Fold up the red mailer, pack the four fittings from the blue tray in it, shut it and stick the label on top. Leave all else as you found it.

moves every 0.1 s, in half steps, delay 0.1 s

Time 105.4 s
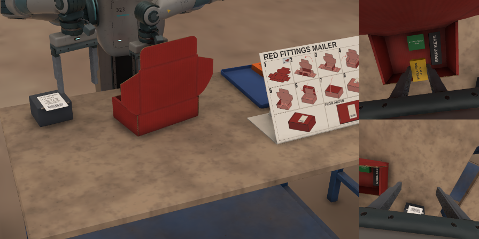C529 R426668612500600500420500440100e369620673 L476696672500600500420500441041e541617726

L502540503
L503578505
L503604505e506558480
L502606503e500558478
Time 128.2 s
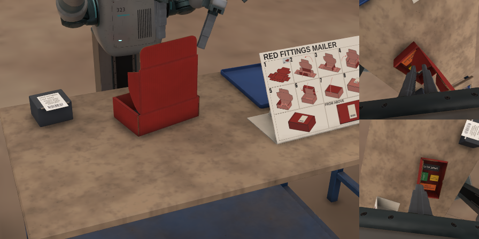C529 R487640644500600500441500580000e417597687 L519661678467591474503473404009e584609768

L486536549459586484491
L483536544459586484500
L479538537459584484500e536558520
L469556534464572485500
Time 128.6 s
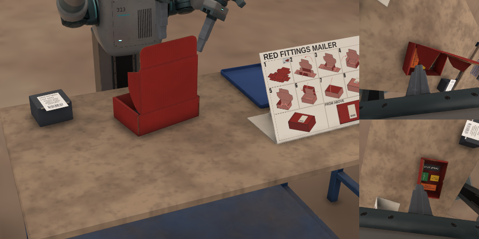C529 R488640645500600500441500580000e417597687 L517667686462587469455453424000e592618774

L457582532472552489500
L441612523485532495500
L432632508
L438614497e487542446
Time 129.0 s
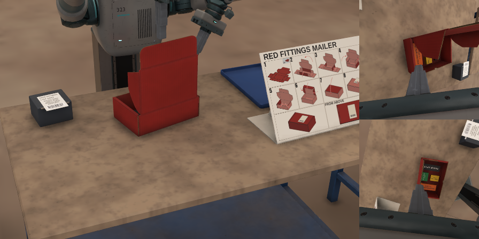C529 R488640645500600500441500580000e417597687 L510682691457585468432447449000e597627775

L459570495
hold
hold
hold
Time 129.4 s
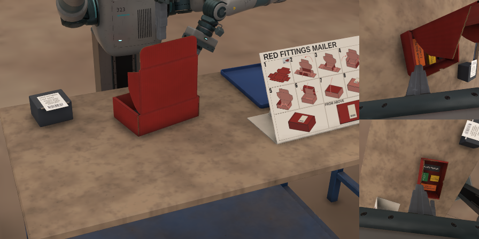C529 R488640644500600500441500580000e417596687 L503694690457585469432447450000e595632768

hold
hold
hold
R496500500 L497498499
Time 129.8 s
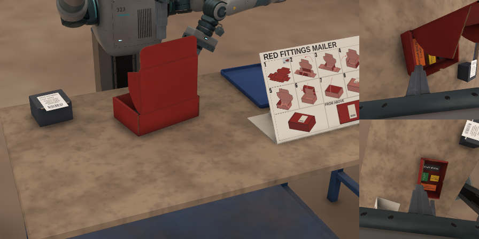C529 R488640644500600500441500580000e417596687 L503694690457585469432447450000e595632768

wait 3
L498502501
R496502505 L502522499
R495504510 L505542497
R495508510 L505550497
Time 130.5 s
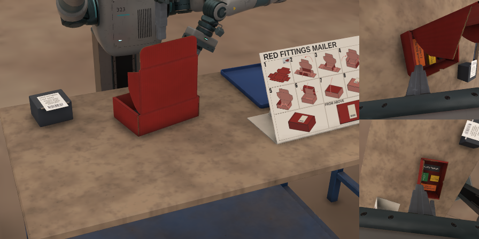C529 R487640644500600500441500580000e417597687 L503695690457585469432447450000e595633768

R495510508 L502542499
R495516503 L498526501
R497520502502500499500 L497516502
R497518502 L498512501
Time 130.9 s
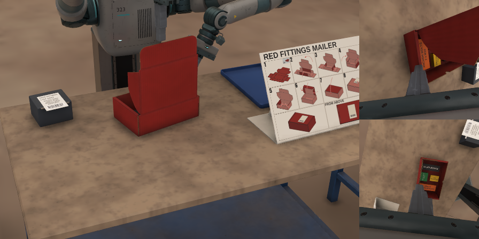C529 R487642645500600500441500580000e415597686 L504702689457584469432446450000e596637767

R497512502
R489506512
R480508525
R472510534
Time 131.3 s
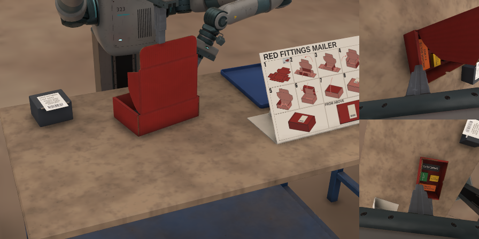C529 R487644646500600500441500580000e414597685 L504702689456584468432446450000e596638767

R468514539
R470522538
R474532533
R476546529
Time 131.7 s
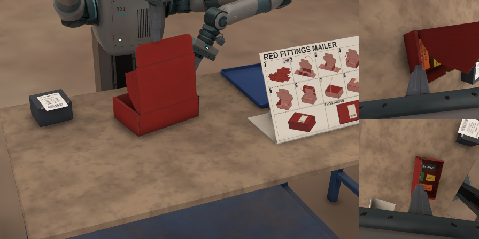C529 R482645652501600500441501580000e405595685 L504702689456584468433446450000e596638767

R477560527
R481574522
R481574519
R488570515
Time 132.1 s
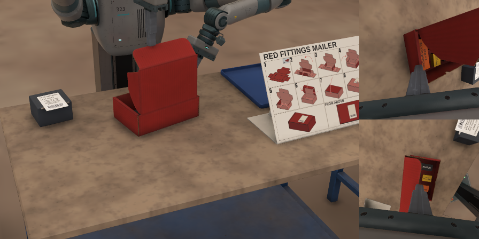C529 R478652657500600500441500580000e398597684 L504702689456584468433446450000e596638767

R492568510e486522485
R498568501
R503562493
R509552487
